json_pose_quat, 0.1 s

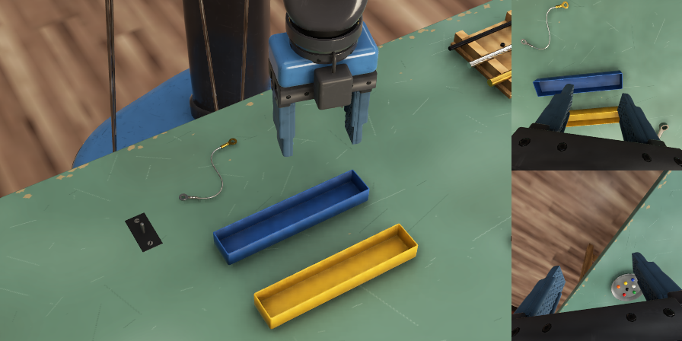R 645 -135 158, 0 0 -100, 0 100 0, 94. L 515 315 109, 0 1 -100, -48 88 0, 63. Camera 1109 429 733, -63 -20 -75, -27 96 -2
{"right": {"position": [0.645, -0.135, 0.158], "rotation": [0.000, 0.000, -1.000, 0.000], "gripper": 0.094}, "left": {"position": [0.515, 0.315, 0.109], "rotation": [0.002, -0.247, 0.969, 0.003], "gripper": 0.063}}

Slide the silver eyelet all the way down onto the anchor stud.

{"right": {"position": [0.646, -0.135, 0.158]}, "left": {"position": [0.522, 0.285, 0.106], "rotation": [0.007, -0.371, 0.929, 0.003], "gripper": 0.030}}
